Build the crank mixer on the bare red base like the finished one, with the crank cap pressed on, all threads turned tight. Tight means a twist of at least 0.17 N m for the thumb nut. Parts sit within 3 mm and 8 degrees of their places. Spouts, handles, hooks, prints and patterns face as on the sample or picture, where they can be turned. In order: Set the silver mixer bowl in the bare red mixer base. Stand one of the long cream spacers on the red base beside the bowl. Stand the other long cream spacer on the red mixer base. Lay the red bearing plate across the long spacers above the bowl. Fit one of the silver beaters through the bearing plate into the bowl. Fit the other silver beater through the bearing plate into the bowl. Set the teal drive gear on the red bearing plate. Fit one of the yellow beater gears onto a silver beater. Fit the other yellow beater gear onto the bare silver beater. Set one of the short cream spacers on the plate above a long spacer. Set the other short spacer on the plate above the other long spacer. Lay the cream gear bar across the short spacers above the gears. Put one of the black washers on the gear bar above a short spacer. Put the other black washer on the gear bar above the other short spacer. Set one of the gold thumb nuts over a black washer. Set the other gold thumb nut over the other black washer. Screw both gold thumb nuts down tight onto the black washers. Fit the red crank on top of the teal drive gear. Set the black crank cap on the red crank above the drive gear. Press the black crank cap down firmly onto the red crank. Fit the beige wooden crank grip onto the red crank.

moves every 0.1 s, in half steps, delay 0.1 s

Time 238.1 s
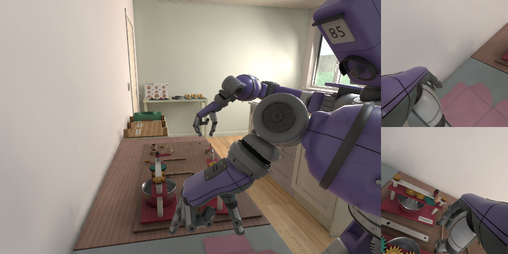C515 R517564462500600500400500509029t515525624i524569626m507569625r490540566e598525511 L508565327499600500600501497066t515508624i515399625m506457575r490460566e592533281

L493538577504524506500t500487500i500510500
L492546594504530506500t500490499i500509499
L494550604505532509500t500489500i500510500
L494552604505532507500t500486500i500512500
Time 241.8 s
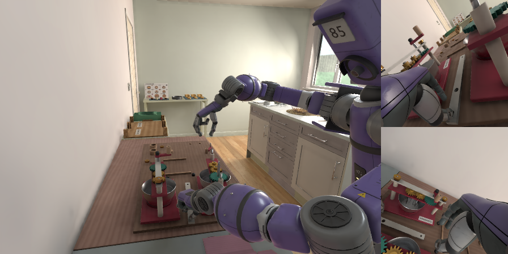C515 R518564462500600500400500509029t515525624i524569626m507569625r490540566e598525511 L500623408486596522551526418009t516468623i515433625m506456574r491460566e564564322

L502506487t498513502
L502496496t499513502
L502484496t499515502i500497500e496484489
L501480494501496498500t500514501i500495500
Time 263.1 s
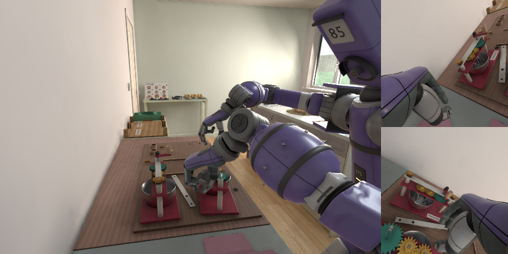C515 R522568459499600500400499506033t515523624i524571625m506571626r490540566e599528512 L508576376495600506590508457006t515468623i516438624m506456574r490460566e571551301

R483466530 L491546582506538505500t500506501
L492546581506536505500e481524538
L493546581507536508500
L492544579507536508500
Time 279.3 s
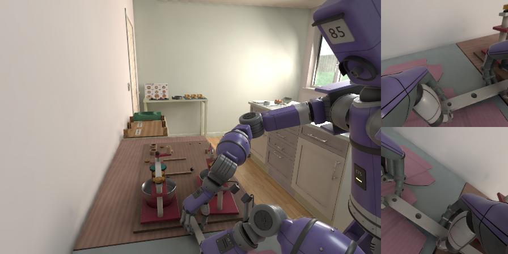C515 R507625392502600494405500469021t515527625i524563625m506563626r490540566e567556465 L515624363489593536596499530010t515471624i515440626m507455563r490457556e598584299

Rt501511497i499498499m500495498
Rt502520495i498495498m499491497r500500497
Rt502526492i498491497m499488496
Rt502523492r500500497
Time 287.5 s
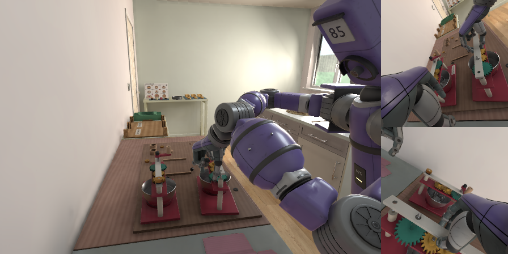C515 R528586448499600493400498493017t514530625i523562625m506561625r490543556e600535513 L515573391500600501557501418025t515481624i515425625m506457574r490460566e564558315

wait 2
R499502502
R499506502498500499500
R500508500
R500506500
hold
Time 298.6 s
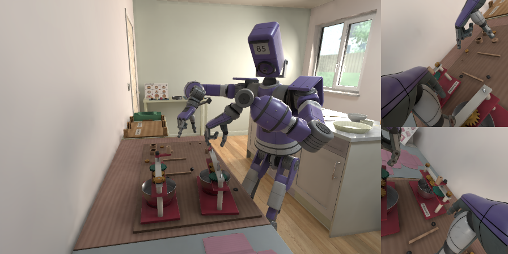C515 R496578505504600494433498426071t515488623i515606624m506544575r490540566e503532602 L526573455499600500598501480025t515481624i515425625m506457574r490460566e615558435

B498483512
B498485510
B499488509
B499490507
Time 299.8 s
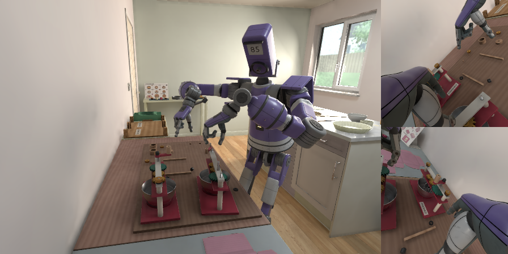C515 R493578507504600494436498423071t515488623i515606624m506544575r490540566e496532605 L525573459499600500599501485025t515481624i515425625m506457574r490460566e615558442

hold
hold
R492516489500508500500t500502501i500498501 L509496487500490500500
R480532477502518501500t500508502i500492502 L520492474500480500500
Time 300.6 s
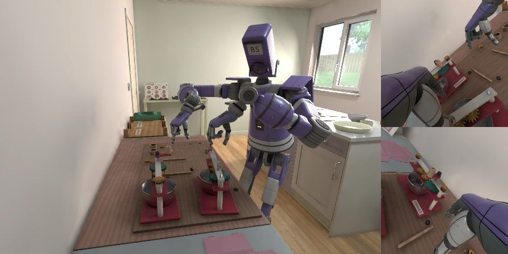C515 R486588500503600496422500438050t515502626i515591625m506544574r490540566e494537591 L532570451499600500600501508025t515481624i515425625m506457574r490460566e622556440

R461566452504538502500t500501497i501488482e502526419 L536486449500460500500
R461566452503538504500t500505493i501490485e507526419 L536486449499460497500
R462566450503536504500t501511484i501491492 L536486449499460497500
R463568453502536501500t501510485i501497499 L536486449500458500500
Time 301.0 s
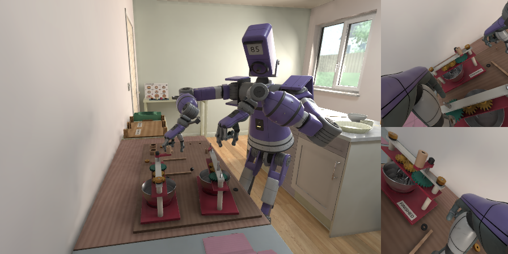C515 R478602490501600498408500460037t515508620i516577608m506544574r490540566e495543574 L539568440500600500593500536025t515481624i515425625m506457574r490460566e628554439

R468564457502534501500t501510490i501495500 L536486449500458500500
R474562467502528501500t499504499i500498499 L535488451498462499500
R484558479501516503500t500508499i502488496m500500498r500500498 L528490460498470499500
R491548491t500503499i500499500m501500500r500500501 L523492471500478500500
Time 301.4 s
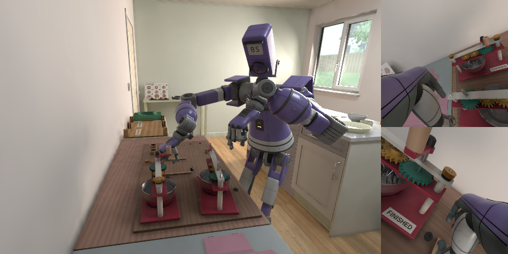C515 R472615482501600500402501481023t516519608i517571607m506544574r490540566e500550561 L547565430500600500580500560025t515481624i515425625m506457574r490460566e633552438

R496528498t501501498m500500501r500500501 L512496486500488500500
Rt501501498i500500501m500500501r500500501
Rt500501500i499501501
hold
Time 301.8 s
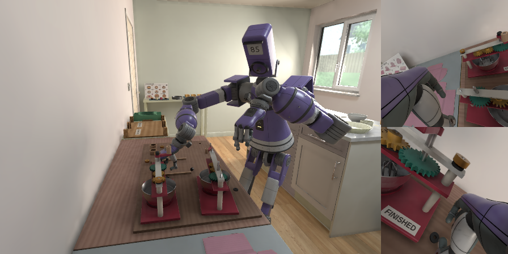C515 R471620481500600500402500482018t517523606i517568607m506544575r490540566e500552560 L549564427500600500575500566025t515481624i515425625m506457574r490460566e633552438

R500502500500502500500
R503520499i500501500e504502493
R503538499
R503542499
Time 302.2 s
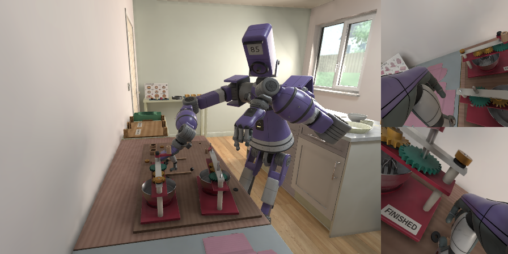C515 R472624481500600500402500483018t516523607i517571608m506544575r490540566e501553559 L549564427500600500575500566025t515481624i515425625m506457574r490460566e633552438

R503536499
R500530500
R499526502
R500516500
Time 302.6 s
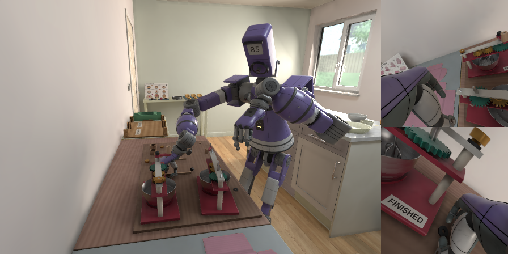C515 R472631481500600500402500482018t516523607i517571608m506544575r490540566e503557558 L549564427500600500575500566025t515481624i515425625m506457574r490460566e633552438

hold
hold
R502504501t501503499i500497500
Rt501505500i500495501
hold
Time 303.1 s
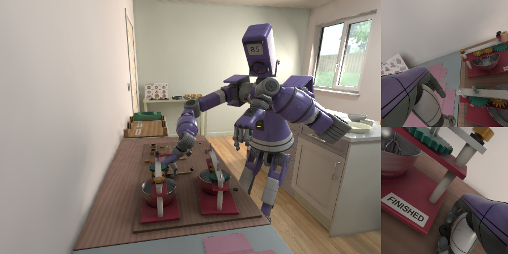C515 R472631481500600499402500483018t517524606i517570607m506544575r490540566e503557558 L549564427500600500575500566025t515481624i515425625m506457574r490460566e633552438

R503504499i500495500
Ri501495500
Rt500501500i501495500
Rt500502500i500495500
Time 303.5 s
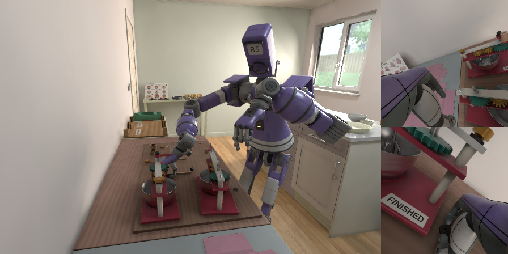C515 R472631481500600499402499483010t517529606i518564607m506543574r490540566e503557557 L549564427500600500575500566025t515481624i515425625m506457574r490460566e633552438

Rt500503500i500495500
Rt501501500i500500501
Rt501501499i501498499m500500499r500500499
Rt501503498i501497498m500500497r500500497
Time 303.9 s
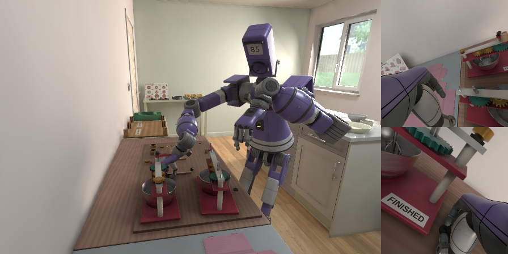C515 R472631481500600499402500483008t517530607i518562608m506543574r490540566e503557557 L549564427500600500575500566025t515481624i515425625m506457574r490460566e633552438

hold
Rt500503499i500496499m500500497r500500497
Rm500500497r500500497
Rm500500497r500500497
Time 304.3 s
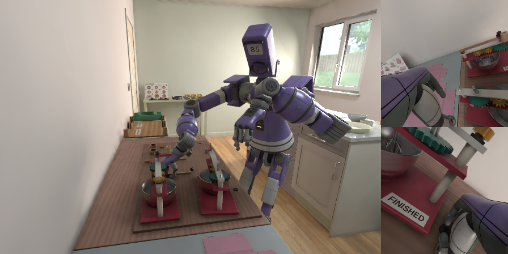C515 R472631481500600499402500483007t517530606i518562607m506544571r490540562e503557557 L549564427500600500575500566025t515481624i515425625m506457574r490460566e633552438

hold
R502496501m500500497r500501497
R500490500
R500484500
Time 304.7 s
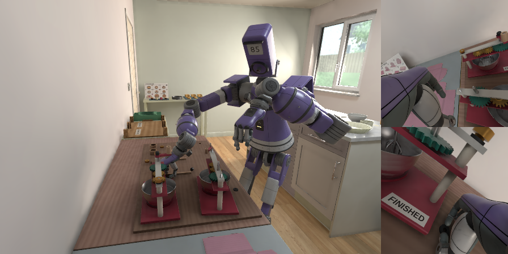C515 R472630481500600500402500482007t517530607i518562608m506544567r490541559e503557558 L549564427500600500575500566025t515481624i515425625m506457574r490460566e633552438

R500476500t500504498i501495498m500501498r500501499
R500460500
R500442500e488466507
R502424501
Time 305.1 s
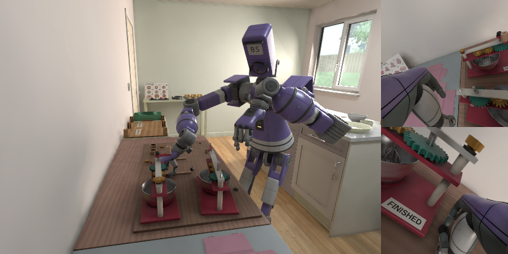C515 R472624481500600500402500483007t517531607i518562608m506545565r490542557e501553559 L549564427500600500575500566025t515481624i515425625m506457574r490460566e633552438

R507414499
R524414496501494498500
R546418496501488498500
R571430492500480500500e490462511
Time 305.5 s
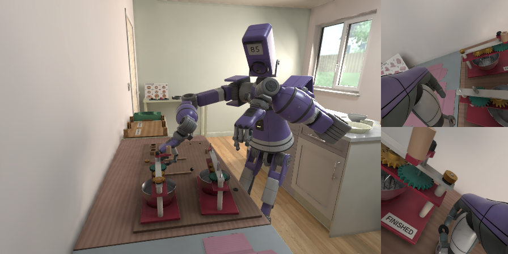C515 R474609481500600500402500481008t517531607i518562608m506545565r490542557e499547561 L549564427500600500575500566025t515481624i515425625m506457574r490460566e633552438

R588442492500474500500e492466507
R598448490500472500500e497472501
R597452492500472500500e500478496
R600452491500472500500e503476490
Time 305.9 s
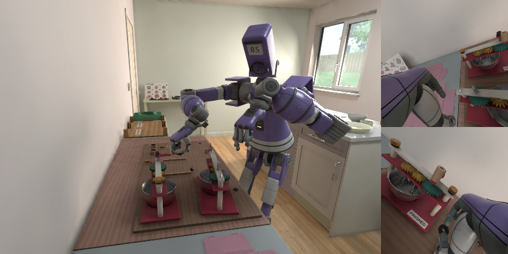C515 R491596480500600499406499465008t517531607i518562608m506545565r490542557e497540563 L549564427500600500575500566025t515481624i515425625m506457574r490460566e633552438

R600456491501472498500e503480484
R599452489500472500500e506476478
R598458490500472500500e509478473
R588474492500474500500
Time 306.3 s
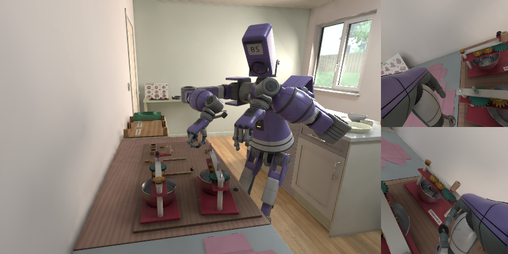C515 R514585478499600499417498445008t517531607i518562608m506545565r490542557e499534558 L549564427500600500575500566025t515481624i515425625m506457574r490460566e633552438

R571498492501480498500
R542522496501488498500
R516536499
R502530501
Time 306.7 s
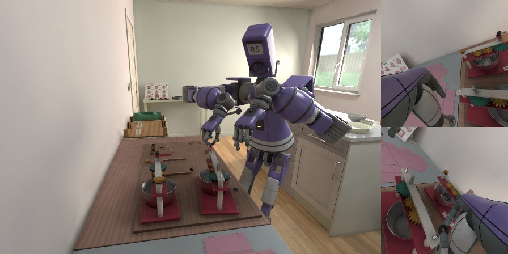C515 R526586477499600499424499435008t517531607i518562608m506545565r490542557e500536555 L549564427500600500575500566025t515481624i515425625m506457574r490460566e633552438

hold
R500502500
hold
hold
R498502499497500501500
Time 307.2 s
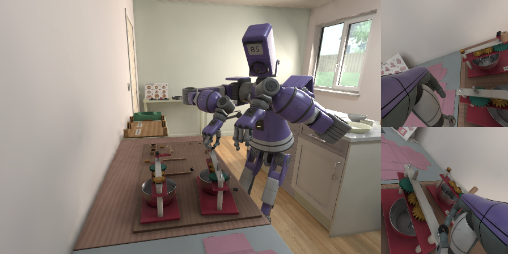C515 R526588477500600499424499435008t517531607i518562608m506545565r490542557e500537555 L549564427500600500575500566025t515481624i515425625m506457574r490460566e633552438

R498506499
R497510501
R499510502
R500508500
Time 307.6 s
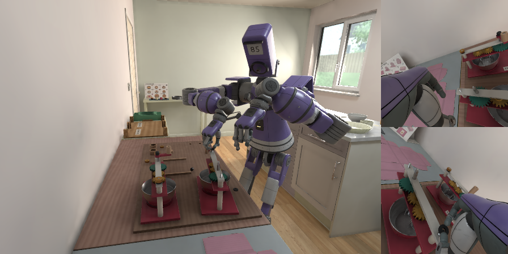C515 R526590477499600498424498435008t517531607i518562608m506545565r490542557e500538555 L549564427500600500575500566025t515481624i515425625m506457574r490460566e633552438

hold
hold
hold
R500508500500502500500
R500514500
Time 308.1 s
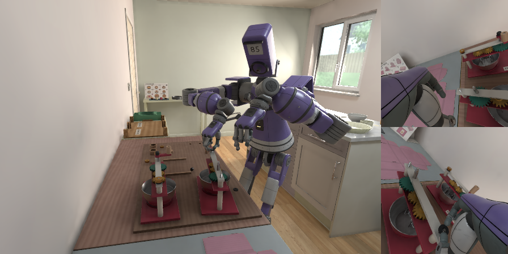C515 R526591477499600498424498436007t517531607i518562608m506545565r490542557e500539555 L549564427500600500575500566025t515481624i515425625m506457574r490460566e633552438

R500516500
R500512500
R500508500
hold
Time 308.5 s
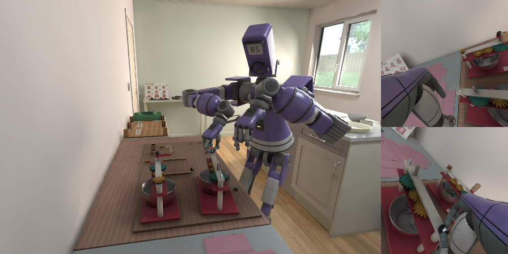C515 R526593477499600498423498436007t517531607i518562608m506545565r490542557e500540555 L549564427500600500575500566025t515481624i515425625m506457574r490460566e633552438

hold
hold
Rt500502499i501496499
Rt500501500i500499500
Rt500499500i500501500
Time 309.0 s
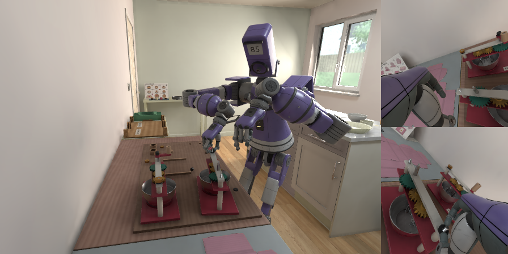C515 R526593477499600498423498436007t517531607i518562608m506545565r490542557e500540555 L549564427500600500575500566025t515481624i515425625m506457574r490460566e633552438

Rt500498500
R500500500t500497500i500503500
Rt500497500i500504500m500500501r500500501
Rt500494501i499507500m500499505r500499504
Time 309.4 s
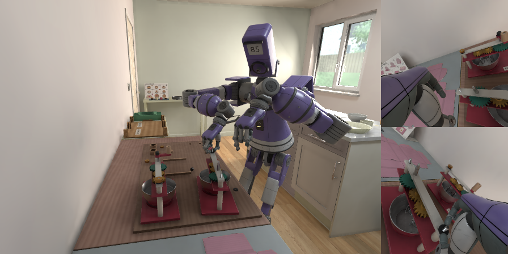C515 R526594477499600498423498436012t517528607i518565608m506545565r490542558e500540555 L549564427500600500575500566025t515481624i515425625m506457574r490460566e633552438

Rt500495500m500500506r500499505
Rm500500506r500499505
Rt499499499m500500504r500499504
Rm500499503r500499503
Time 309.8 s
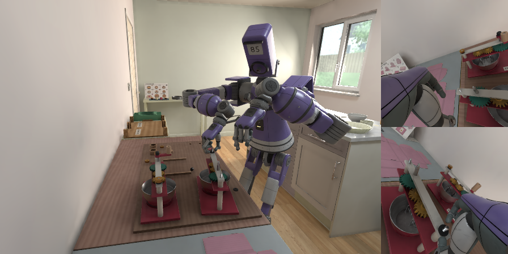C515 R526594477499600498423498436019t517523607i517570608m506544572r490540564e500540555 L549564427500600500575500566025t515481624i515425625m506457574r490460566e633552438

Rr500500502
Rm500500501
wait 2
R500478500e498482499
R500456500e498470499
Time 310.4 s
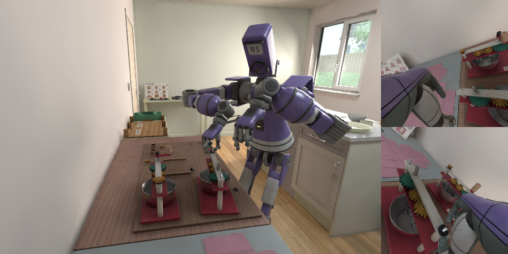C515 R526593477499600498423498436019t517523606i517570608m506544574r490540566e500540555 L549564427500600500575500566025t515481624i515425625m506457574r490460566e633552438

R500440500e497464501
R500436500e499464502
R496430503e497462505
R487428509e496462513
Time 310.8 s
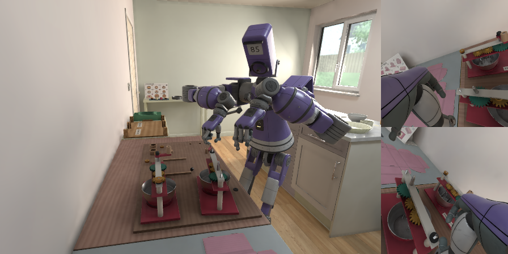C515 R526579477499600497423498436019t517523606i517570608m506544574r490540566e500532555 L549564427499600500575501566025t515481624i515425625m506457574r490460566e633552438

R460446527e483474543
R431464544e477484573
R415482556501498498500e476496591
R408482560503498499500e480496595
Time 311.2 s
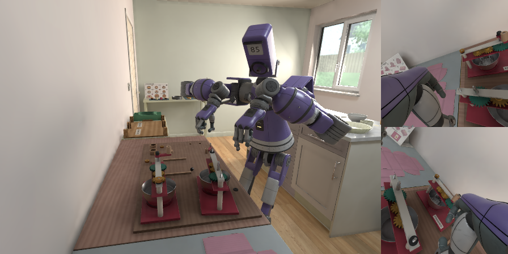C515 R514570485499600497424498436019t517523606i517570608m506544574r490540566e496528568 L549564427499600500575501566025t515481624i515425625m506457574r490460566e633552438

R411488559503498499500e485500593
R410482556
R412486557
R411486559503498499500
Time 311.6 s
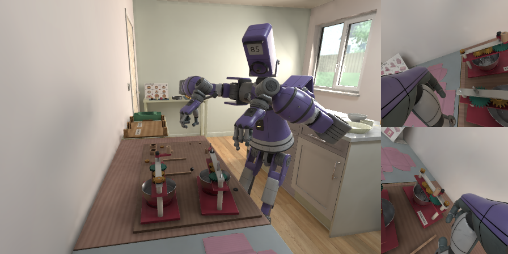C515 R496567496500600499424499435019t517523606i517570608m506544574r490540566e494528586 L549564427500600500575500566025t515481624i515425625m506457574r490460566e633552438

R411486559
R415486556
R433490545
R454492531e506494529
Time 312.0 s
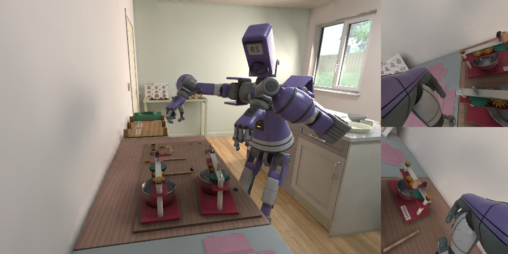C515 R479565508500600499425500434019t517523606i517570608m506544574r490540566e495529599 L549564427500600500575500566025t515481624i515425625m506457574r490460566e633552438

R475496514
hold
hold
hold
hold
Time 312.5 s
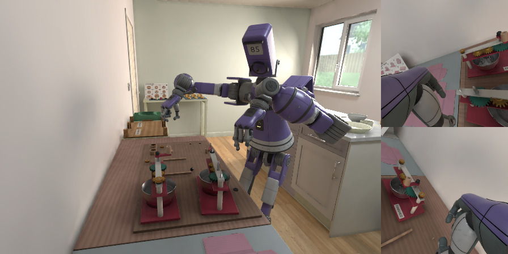C515 R476564509500600500425500434019t517523606i517570608m506544574r490540566e495528601 L549564427500600500575500566025t515481624i515425625m506457574r490460566e633552438

hold
R502500501
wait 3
Lt500501500i500498500
Lt500507501i500491501
Lt500518501i500480501
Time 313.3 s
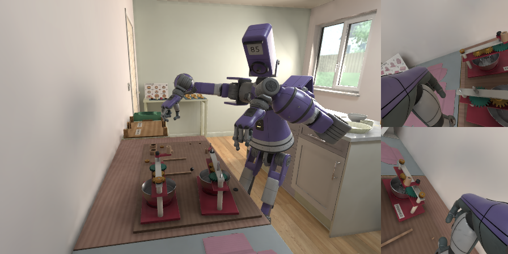C515 R476564510500600500425500434019t517523606i517570608m506544574r490540566e495528601 L549564427500600500575500566027t515482624i515424625m506457574r490460566e633552438

Lt500526499i500476499
Lt500523497i501480497
hold
Lt500506499
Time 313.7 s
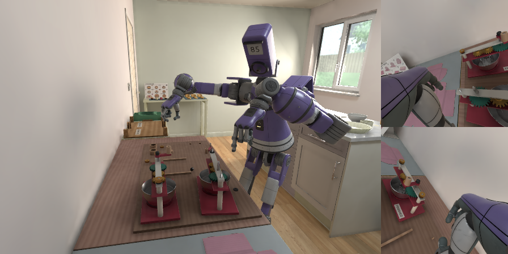C515 R476564510500600500425500434019t517523606i517570608m506544574r490540566e495528601 L549564427500600500575500566064t515506624i515399625m506457574r490460566e633552438

hold
hold
hold
L503510513500490500500t500493502i500508502
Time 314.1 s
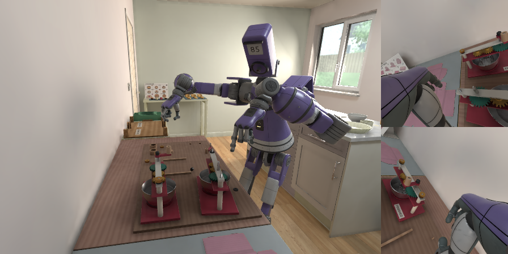C515 R476564510500600500425500434019t517523606i517570608m506544574r490540566e495528601 L549564427500600500575500566072t515512623i515395624m506457574r490460566e633552438

L505524527500480500500t500487502i500513502
L505538540500470500500t500485500i499516497
L506544547500464500500t500489497i500511493
L507546550500462500500t500492492i500510486
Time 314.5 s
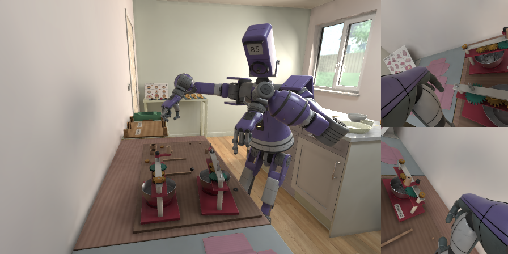C515 R476564510500600500425500434019t517523606i517570608m506544574r490540566e495528601 L550571434499600500561500579046t515496624i515413622m506457574r490460566e632556439

L508548551501460498500t500490486i501511486e475514506
L508550551501460498500t501490485i501511490e474500503
L507550548498460499500t501489490i501509496e470492501
R500500500500498500500 L505550545500462500500t500495495i500502499e468492502
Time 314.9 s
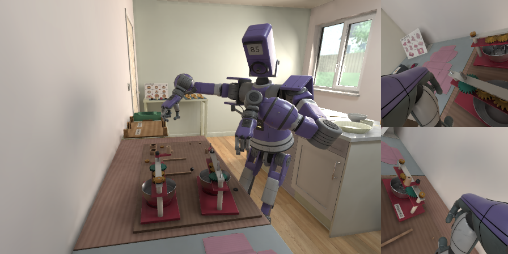C515 R476564510500600500425500434019t517523606i517570608m506544574r490540566e495528601 L551580443500600500540500592029t516485609i516426608m506457574r490460566e628558440

L505554540500460500500t500497499i500502500e467480499
L503554535500464500500t500497500e468470498
L506556529500466500500t501497500e468470498
L505562527503480499500t500499499i500503499e478480500
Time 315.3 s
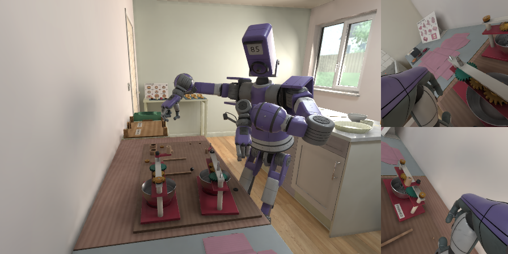C515 R476564510500600500425500433019t517523606i517570608m506544574r490540566e495528601 L552592452500600499512501599021t516479607i517429608m506457574r490460566e620553439

L503564521t501493498i502509497m500500497r500500498e487488500
L502566514t500499500i500502500m500500499r500501500e491490500
L502568510500500500500i499497501m500500501r500500501e493504501
L502568505t500502501r500500501e496518505
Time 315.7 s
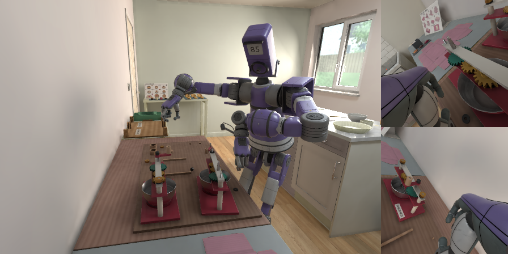C515 R476564510500600500425500433019t517523606i517570608m506544574r490540566e495528601 L553604455500600500508500600016t517476606i517433607m506457573r490460565e618551440

L500568504e498528508
L502562501i500499500e500528509
L500550500
L500532500
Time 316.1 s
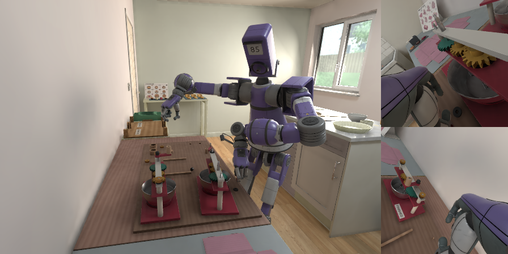C515 R476564510500600500425500433019t517523606i517570608m506544574r490540566e495528601 L553619456500600500508500600019t517477606i517429607m506457575r490460566e617556441

hold
L500500500
hold
L500502500
L499520502
L499538502
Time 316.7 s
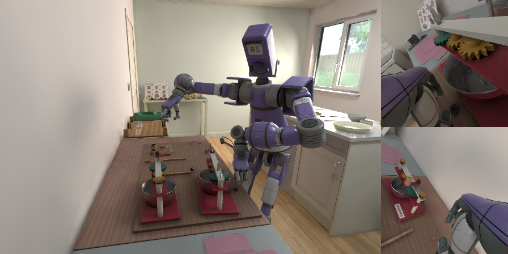C515 R476564510500600500425500433019t517523606i517570608m506544574r490540566e495528601 L553621456500600500508500600019t517477606i517429607m506457575r490460566e617558442

L499542502
L500534500
L500530500
L502528501
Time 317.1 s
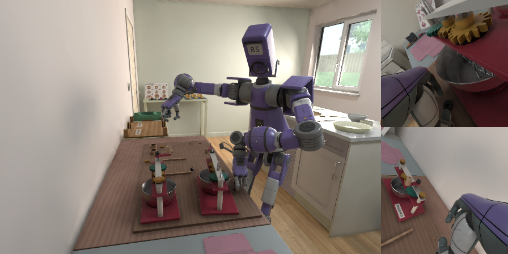C515 R476564510500600500425500433019t517523606i517570608m506544574r490540566e495528601 L553628456500600500508500600019t517477606i517429607m506457575r490460566e617562443

L500518500
hold
Lt500497500i500502501
Lt501495500i501504501
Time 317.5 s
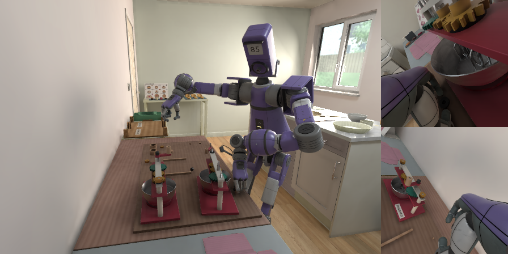C515 R476564510500600500425500433019t517523606i517570608m506544574r490540566e495528601 L553631456500600500508500600019t517477606i517429607m506457575r490460566e617563444

hold
Li501504501
Li500504500
Lt500498500i500504500
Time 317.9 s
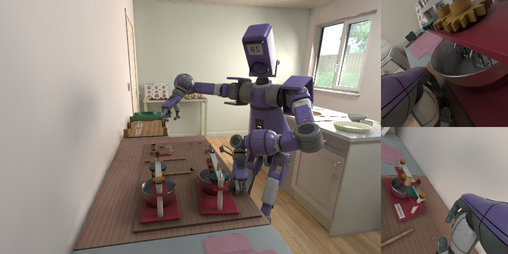C515 R476564510500600500425500433019t517523606i517570608m506544574r490540566e495528601 L553631456500600500508500600014t517473606i518432607m506457575r490460566e617563444

Lt500498500i500504500
Lt500497500i500504501
Li500504501
Lt500497501i500504501
